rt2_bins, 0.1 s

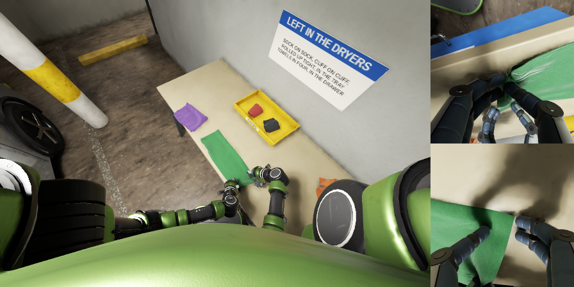R 327 -233 838, -2 6 -100, -69 -73 -3, 35, tips 0 -26 145, 12 26 146, -12 25 146. L 284 -130 850, 24 -37 -90, 96 25 15, 0, tips 0 12 146, 12 -5 147, -12 -5 147. Base. Head 0 63. Camera 94 -1 1784, 45 0 -89, 0 -100 0

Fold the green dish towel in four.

0 128 128 128 130 128 128 201 128 129 128 128 127 128 128 127 128 128 128 128 128 128 128 255 128 128 128 128 128 128 128 128 128 128 128 128 128 128
